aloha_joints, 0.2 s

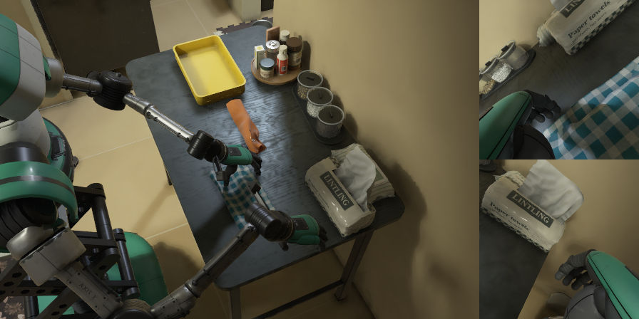R joints 37 50 -24 96 43 -69 21, 585 -335 122, 1 -1 -100, 100 0 1, 56, tips 15 12 124, 21 82 126, 4 82 125, -13 82 122, -28 85 109. L joints 56 14 -72 83 14 -74 68, 556 -27 16, 4 1 -100, -100 -2 -4, 88, tips 15 5 124, 21 -98 126, 4 -97 126, -12 -98 122, -28 -98 106. Torso joints 241. Base. Camera 278 -775 1127, 21 58 -79, 93 -37 -2
[0.978, 0.243, -1.249, 1.444, 0.239, -1.292, 1.191, 0.92, 0.015, 0.005, 0.124, 0.021, -0.098, 0.126, 0.004, -0.097, 0.126, -0.012, -0.098, 0.122, -0.028, -0.098, 0.106, 0.649, 0.868, -0.411, 1.673, 0.746, -1.210, 0.366, 0.58, 0.015, 0.012, 0.124, 0.021, 0.082, 0.126, 0.004, 0.082, 0.125, -0.013, 0.082, 0.122, -0.028, 0.085, 0.109, 0.241, 0.000, 0.000, 0.000]

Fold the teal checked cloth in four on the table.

[0.979, 0.240, -1.248, 1.433, 0.236, -1.282, 1.190, 0.86, 0.015, 0.001, 0.125, 0.021, -0.097, 0.126, 0.004, -0.098, 0.126, -0.012, -0.098, 0.122, -0.028, -0.098, 0.107, 0.649, 0.867, -0.411, 1.672, 0.746, -1.210, 0.366, 0.58, 0.015, 0.011, 0.124, 0.021, 0.082, 0.126, 0.004, 0.082, 0.125, -0.013, 0.083, 0.122, -0.028, 0.085, 0.109, 0.241, 0.000, 0.000, 0.000]
